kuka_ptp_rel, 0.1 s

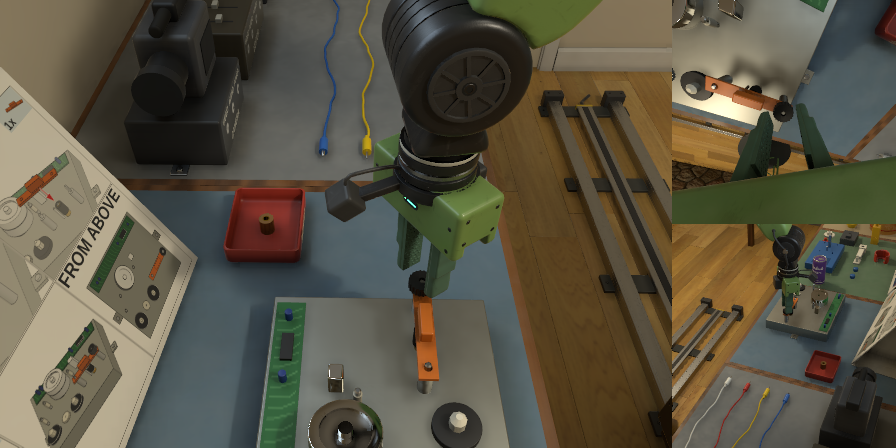R joints -8 34 110 0 36 152, 785 97 88, 0 0 -100, 57 -82 0, 31. Torso joints 531. Base. Camera 851 473 540, 3 -70 -71, -100 -3 -1

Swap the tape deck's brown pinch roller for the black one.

PTP_REL {A1 0.03, A2 -1.32, A3 -0.24, A4 -0.05, A5 1.54, A6 0.00}
GRIP(70.9)
